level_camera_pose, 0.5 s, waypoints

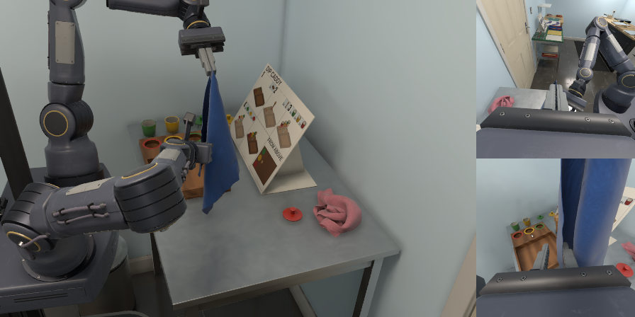R -94 662 1037, 17 40 90, 98 0 -18, 26. L -59 446 1047, 28 45 -85, -95 0 -31, 2. Base. Camera 900, 1 56 83, 100 -2 0
R477665509517540590598500482026 L485611512528545415405500469002 B500500500

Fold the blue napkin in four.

R476668509515541590599500483026 L485611512528545415405500469000
